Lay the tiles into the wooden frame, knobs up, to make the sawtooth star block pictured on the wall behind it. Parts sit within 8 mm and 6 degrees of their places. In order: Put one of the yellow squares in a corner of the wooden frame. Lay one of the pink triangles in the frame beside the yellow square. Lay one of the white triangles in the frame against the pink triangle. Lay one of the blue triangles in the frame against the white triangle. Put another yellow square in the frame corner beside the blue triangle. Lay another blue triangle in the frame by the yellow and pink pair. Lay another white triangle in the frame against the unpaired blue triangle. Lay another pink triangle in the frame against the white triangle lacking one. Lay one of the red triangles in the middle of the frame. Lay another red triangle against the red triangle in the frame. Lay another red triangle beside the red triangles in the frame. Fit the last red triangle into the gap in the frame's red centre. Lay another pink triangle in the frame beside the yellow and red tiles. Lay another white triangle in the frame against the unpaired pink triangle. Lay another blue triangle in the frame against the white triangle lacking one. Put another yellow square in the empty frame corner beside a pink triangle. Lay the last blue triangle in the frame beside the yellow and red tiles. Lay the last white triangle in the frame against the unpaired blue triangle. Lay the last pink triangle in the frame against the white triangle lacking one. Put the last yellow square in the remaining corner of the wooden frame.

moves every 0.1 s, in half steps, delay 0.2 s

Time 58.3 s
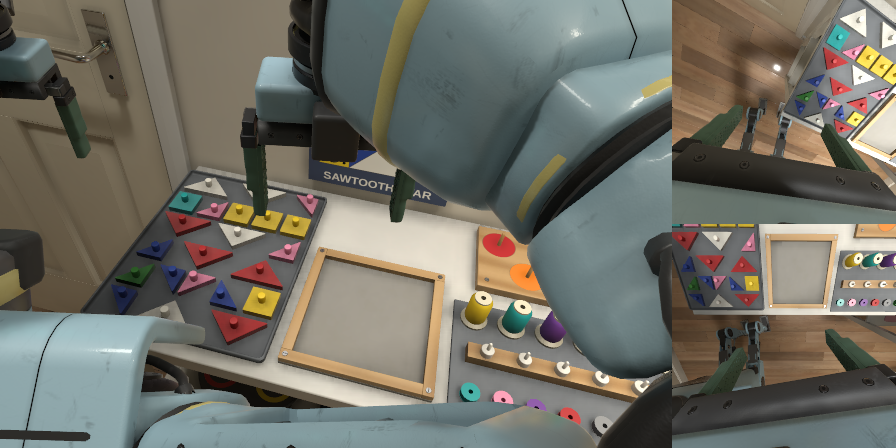C544 R504569325500600500600500500110e533530256 L415586365501600500600499500110e340545353

hold
B500500494
B500500479
B500500462
B500500455
B500500459
B500500475
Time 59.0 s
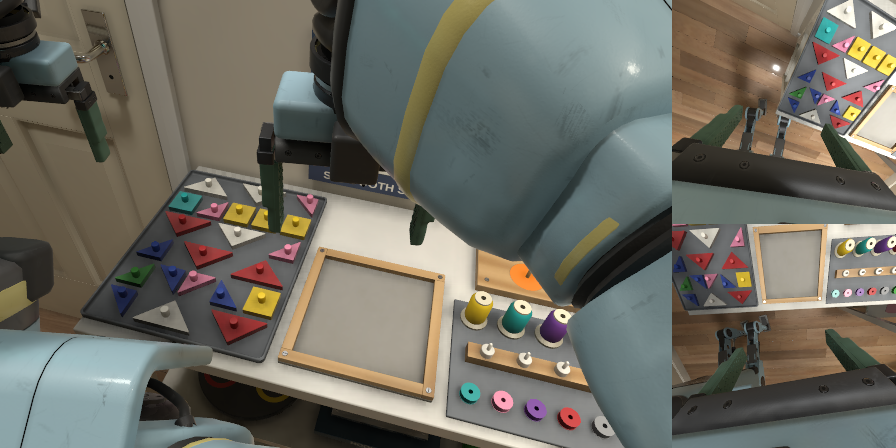C544 R510569316500600500600500491110e532530244 L426586364501600500600499490110e349545359

hold
hold
hold
hold
hold
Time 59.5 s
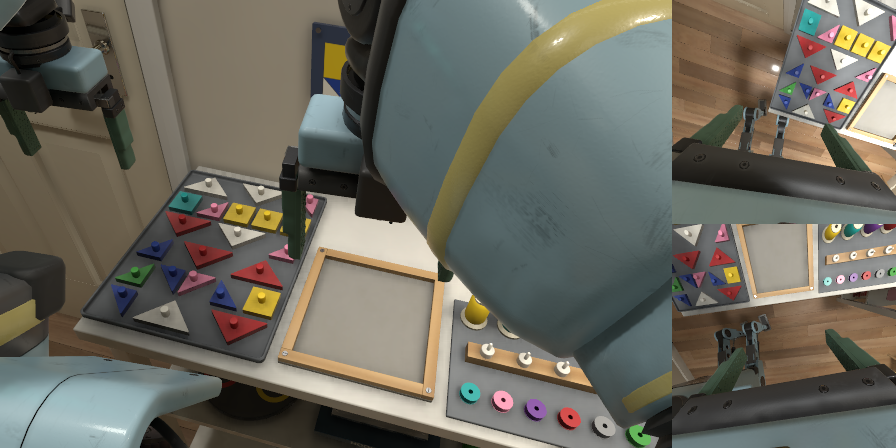C544 R513569311500600500599500487110e532530239 L430586363500600500599499486110e354545361

hold
R502502502502500502500
R506504503503502505500
R511506506503504505500
R514508511505504507500
R518510513506504511500e526532502
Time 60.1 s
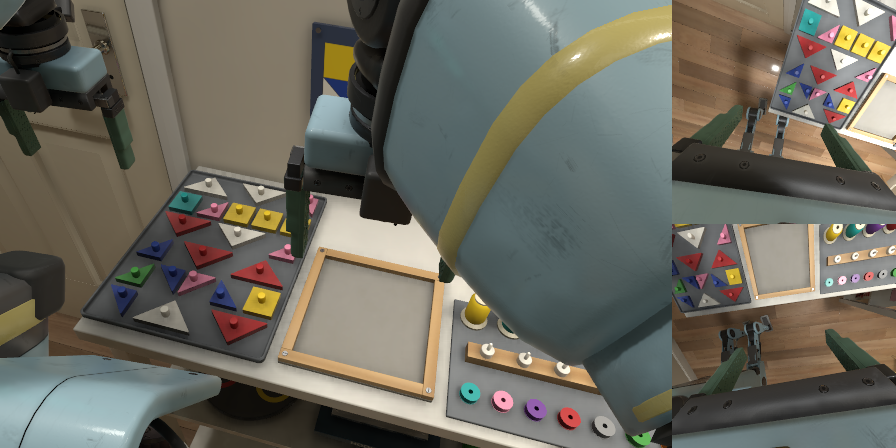C544 R514570312497600502599503485110e533532238 L430586363501600500599499486110e354545361

R522514516508506514500e532544503
R525518520508508514500e532546505
R524522524509508516500e533552508
R526526529509508518500e534558512
R525532535509508520500e535562518
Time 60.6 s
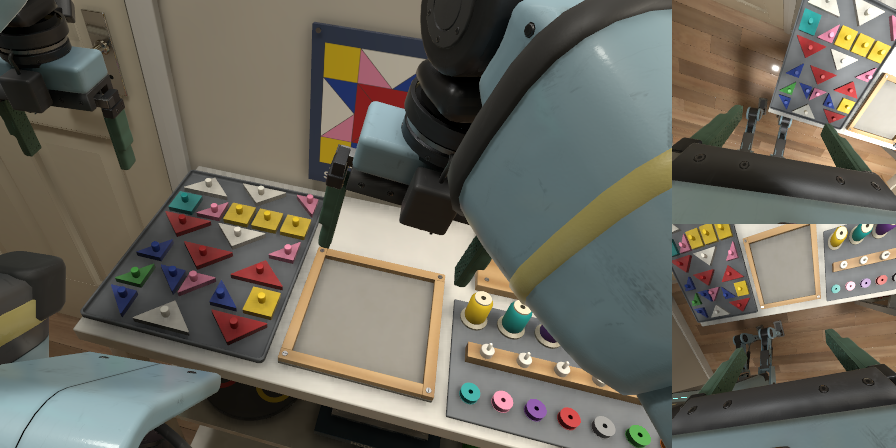C544 R520574317485598510597517480110e541543240 L430586363501600500599499486110e354545361

R522538540509506520500e535566522
R519542546506506521500e535570532
R514546551505506521500e533574542
R506550558505504521500e528572549
R495554566505502519500e524574559
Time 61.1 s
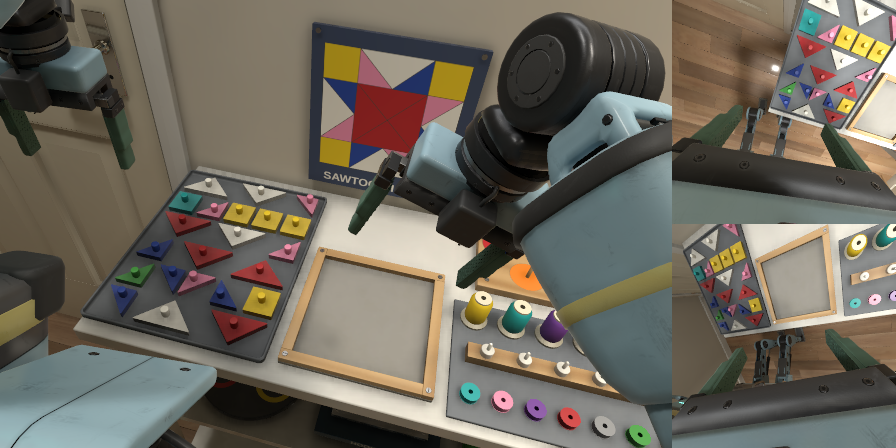C544 R525584329466593518590537476110e550562248 L430586363501600500599499486110e354544361

R486556573503500519500e519568566
R477556577499498516500
R466556577498496514500e508562583
R454554581498496512500e500554585
R443550584497494508500e492544592
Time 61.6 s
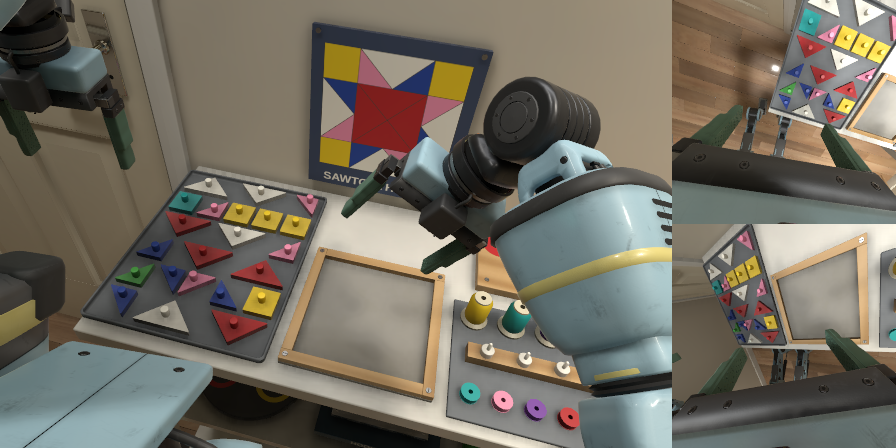C544 R520599349451585518583552478110e555581267 L430586363500600500599500486110e354544361

R433546582497490504500e485536599
R428542577496490499500e479522598
R425542570493488495500e471518600
R426540563491486490500e465508598
R427536557492486486500e463498589
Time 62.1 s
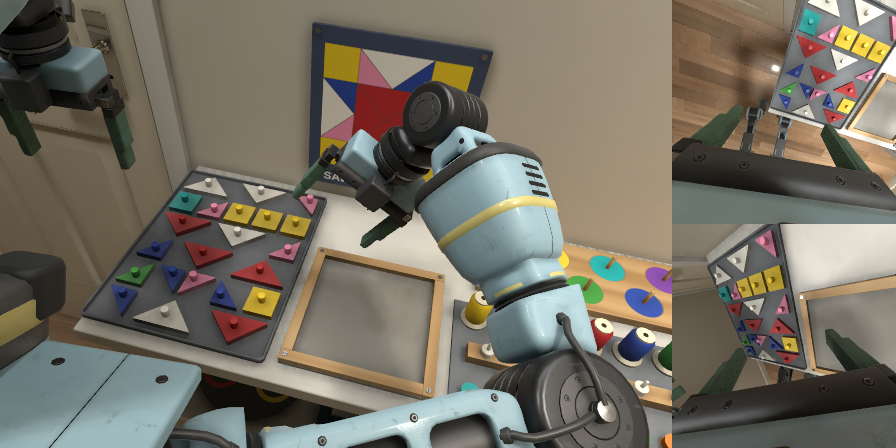C544 R502611370448585509583552483110e550590294 L430586363500600500599500486110e354545361

R428532553495486483500e456490590
R433526547495488479500e453482583
R438522542498488477500e453478573
R443518539500488476500e450476569
R449514536500490476500e449474562
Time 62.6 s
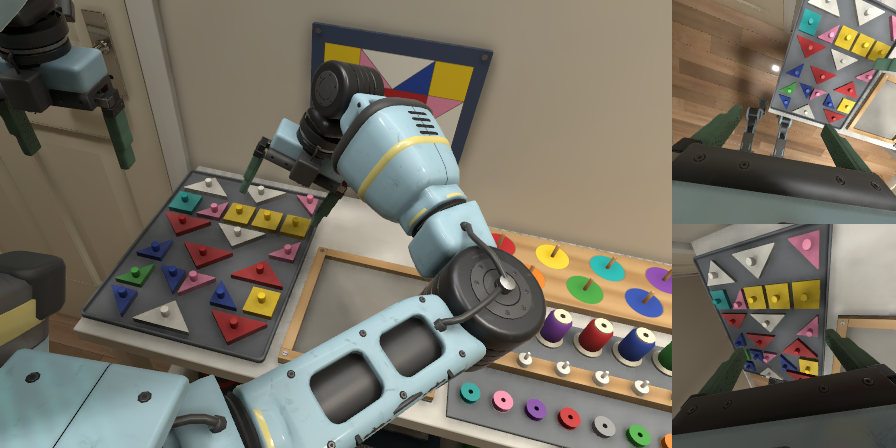C544 R483619384463593498593536491110e538587318 L430586363500600500599500486110e354545361

R456508531500492476500e450474554
R461506526502492476500e456472543
R468504523504492478500e457472539
R474500522503494480500e462474530
R479500519505496483500e467476525
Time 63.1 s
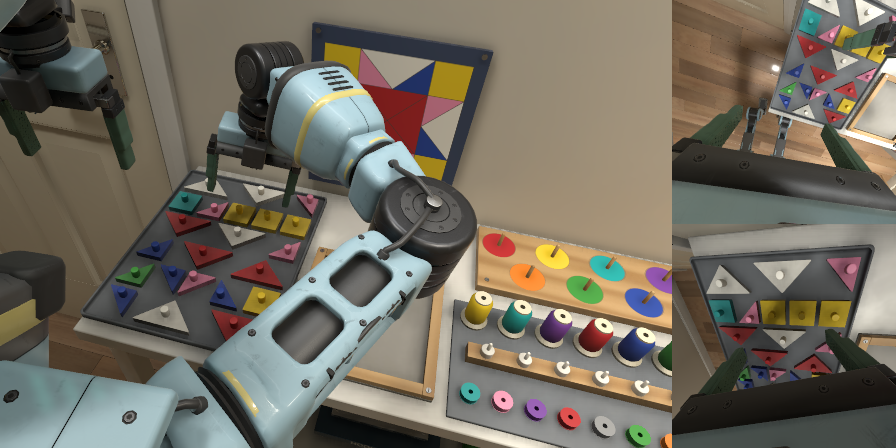C544 R472622392486599497599514500110e525579332 L430586363500600500599500486110e354545361

R483500515505496485500e472480520
R488498512502496488500e477484514
R492498509501498492500
R497498506501498494500
R498500502
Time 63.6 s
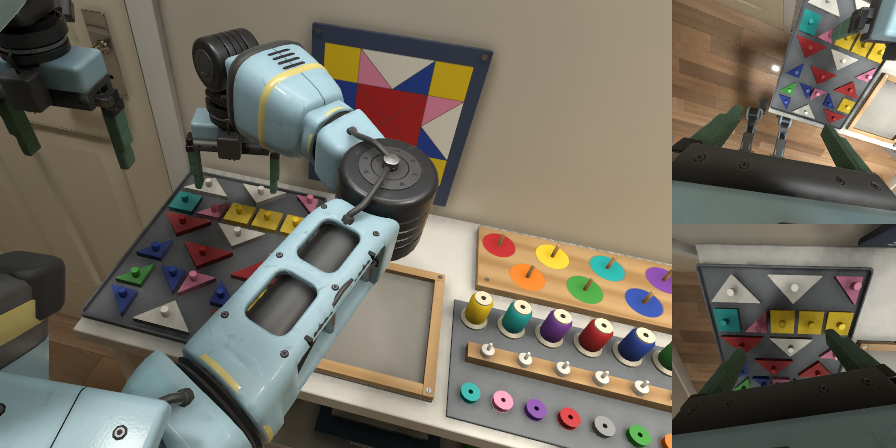C544 R467621396499600499600501503110e517574337 L430586363500600500599499486110e354545361

hold
R500500500
hold
R500500500502500500460
R500502500502500500460 L487500502
R500504500500500500460 L471500503
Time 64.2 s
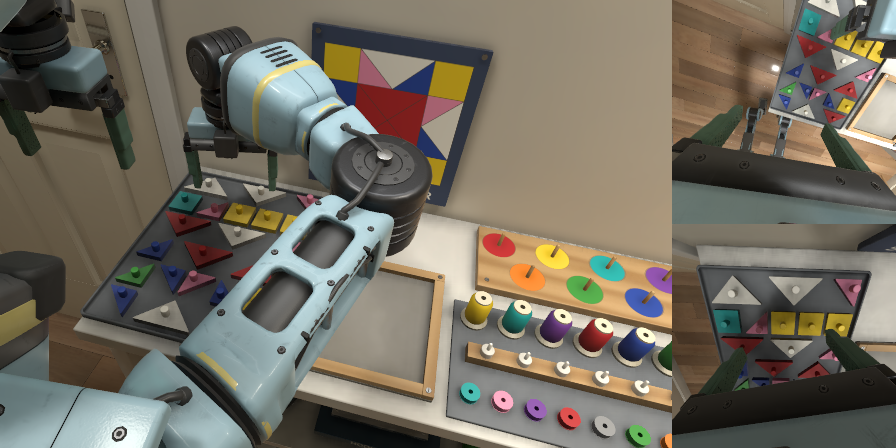C544 R467621397500600500600500503105e517574338 L430586363501600500599499486110e354545361

R500508500500498500460 L440500506
R498514500500496500460 L409500509
R498516500500496500462 L392500512e397506495
R498516500500496500500 L390500512
R500516500500496500500 L392500512
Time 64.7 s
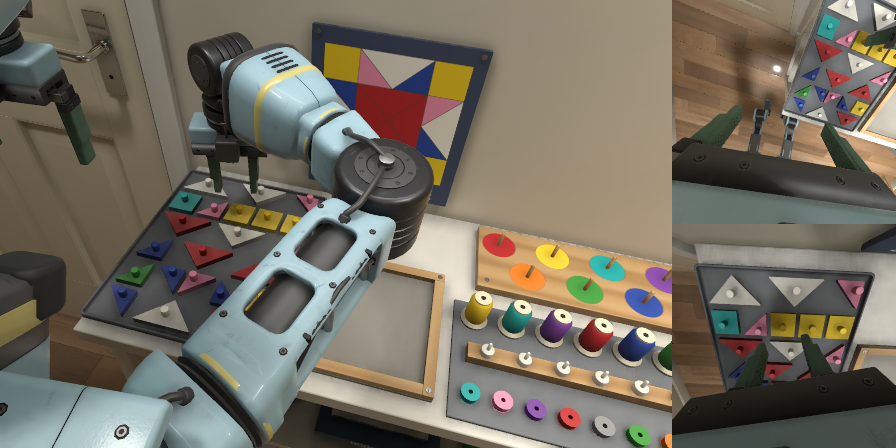C544 R467624397500600500600500506033e517576338 L412586365501600500599499486110e335546361

R502516500500496500500 L392500512
R500514500500496500500 L392500512
R500514500500496500500 L395500510e409518464
R500514500500496500500 L401500509
R500514498500496500500 L411500509
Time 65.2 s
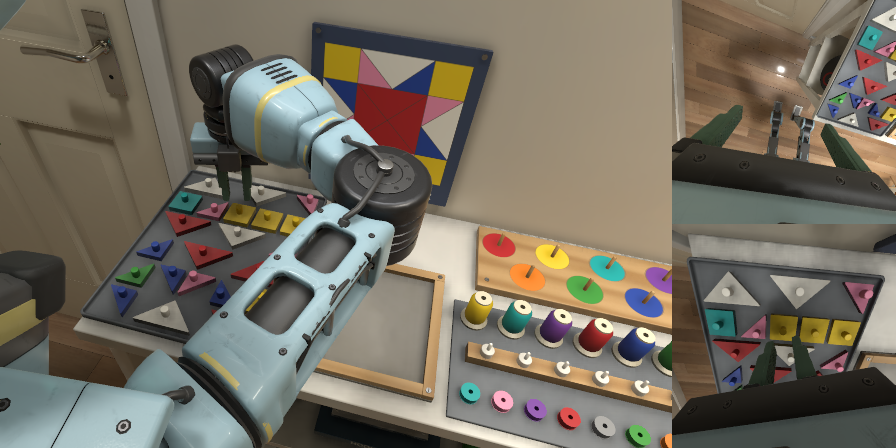C544 R467628397500600500600500510023e517578337 L382586368501600500599499486110e308552354

R500512498 L434500507
L461500505
R502502502 L481500503
hold
R500500500
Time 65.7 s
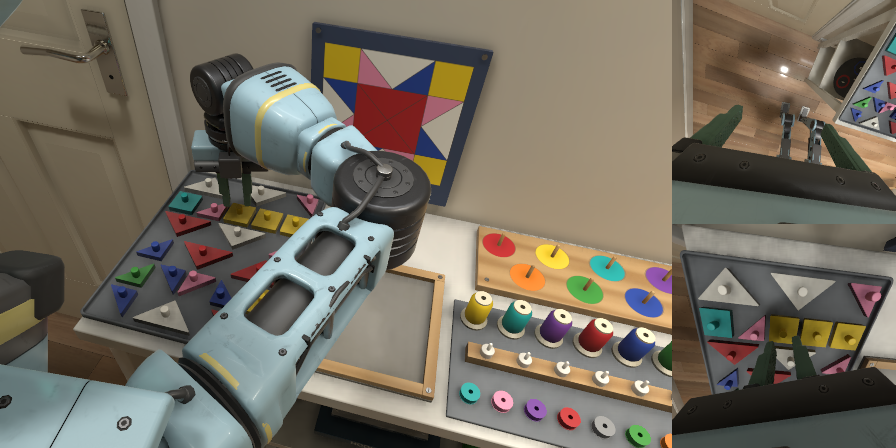C544 R467630397500600500599500511023e517579337 L367586370501600500599499486110e296556348

hold
R500500500
R499508504
R498518510
R500526510
R501528504
R500524500
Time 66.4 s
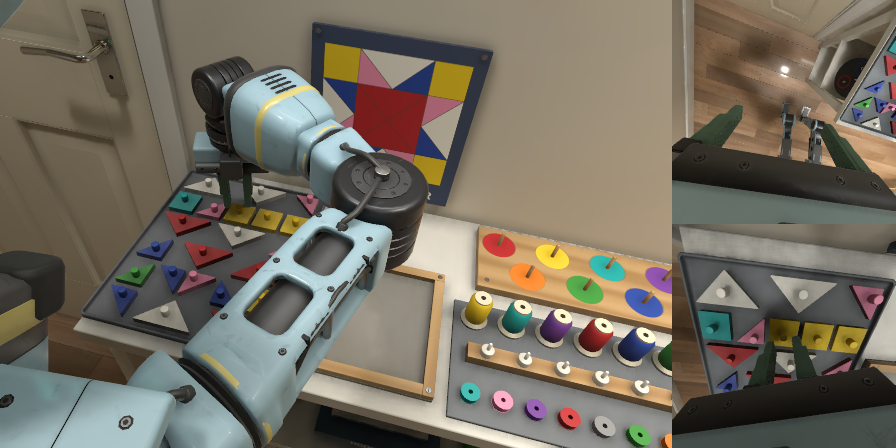C544 R467633398500600500599500511023e516581338 L367586370501600500599499486110e296556348

R500514500
R500506500
hold
R500502500500498500477
hold
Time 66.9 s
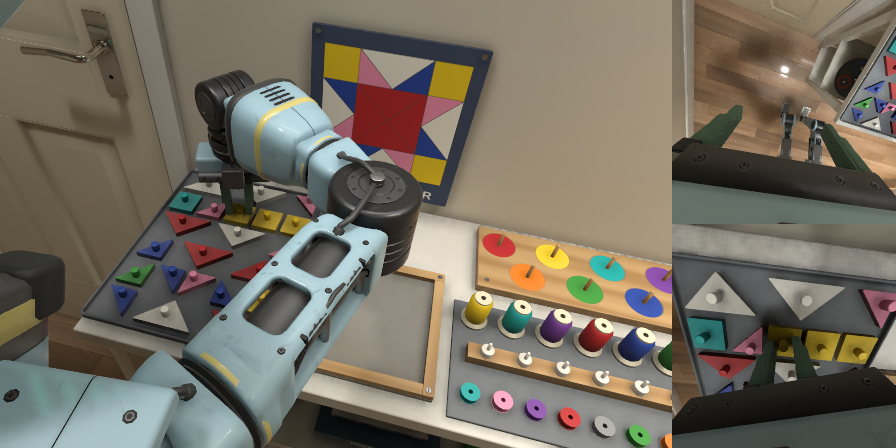C544 R467637398500600500599500511023e516582338 L367586370501600500599499486110e296556348

R500500500500500500500
hold
hold
hold
R500488500
R500478500e502482498
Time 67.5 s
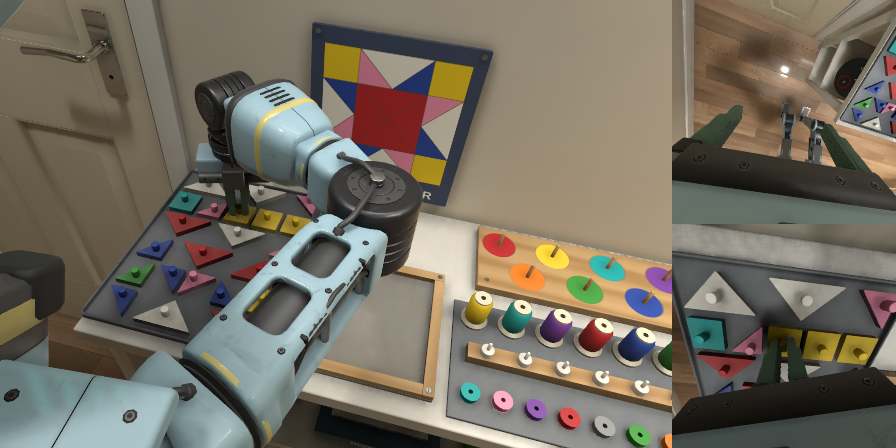C544 R467637398500600500599500512010e516583338 L367586370501600500599499486110e296556348

R500466500
R502460500
R514468492
R528480480
R555486461
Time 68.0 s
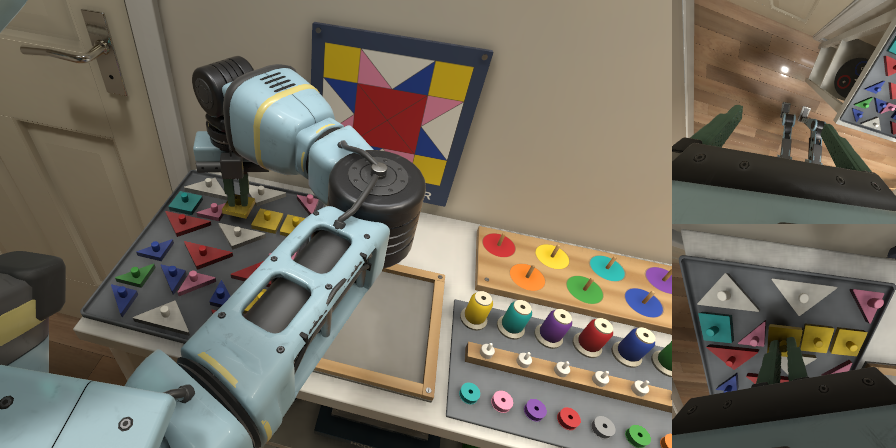C544 R467630398500600501599500512010e517578337 L367586370501600500599499486110e296556348

R578486444
R588488436e577492428
R590492434
R590496436
R588502438
